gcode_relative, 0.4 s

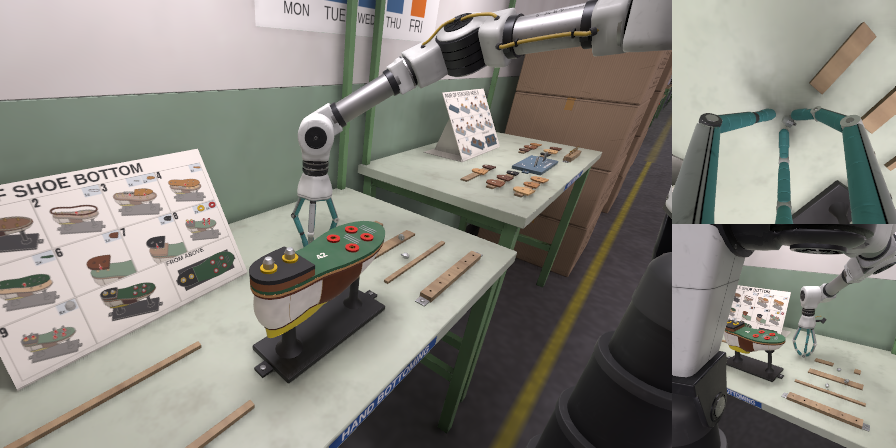R 627 -170 21, 0 0 -100, -99 12 0, 25, tips 0 -20 199, 15 9 199, -16 9 199. Base. Camera 242 495 482, 39 -80 -45, -89 -46 5

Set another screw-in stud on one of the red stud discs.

G91 G1 X-0.4 Y0.0 Z-5.3 A0.0 B0.0 C0.0 S26.9
M100 (thumb) 0.0 -4.5 1.0
M100 (index) 7.2 3.6 1.8
M100 (middle) -5.1 3.5 1.8
